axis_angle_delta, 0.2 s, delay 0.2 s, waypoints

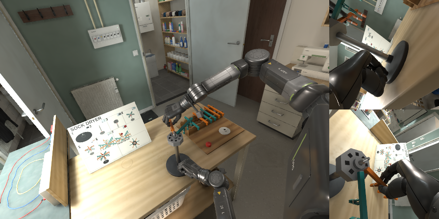R 559 -129 244, 33 -11 -94, 65 75 14, 7, tips 15 37 124, 23 59 125, 7 59 125, -10 43 56, -22 42 51. L 459 -29 20, 63 23 -74, -75 41 -52, 0, tips 21 -44 80, 17 -51 125, 6 -43 75, -10 -40 66, -22 -38 60. Base. Camera 168 351 758, 55 -62 -56, -81 -57 -15

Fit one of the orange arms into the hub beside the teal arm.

right position: 0.3 0.2 -1.0; rotation: -0.05 0.98 0.22 3.3; gripper: 0.0; thumb: 0.0 1.1 -0.4; index: -0.1 -0.7 -0.3; middle: -0.1 -0.7 -0.3; ring: 0.0 0.0 0.0; little: 0.1 0.0 0.1
left position: -0.1 0.1 -0.9; rotation: -0.43 0.85 0.29 0.9; thumb: -0.1 0.1 0.0; index: 0.1 0.4 -0.2; middle: 0.0 0.0 0.1; ring: 0.0 0.0 0.0; little: 0.0 0.0 0.0
base: 0.0 0.0 0.0
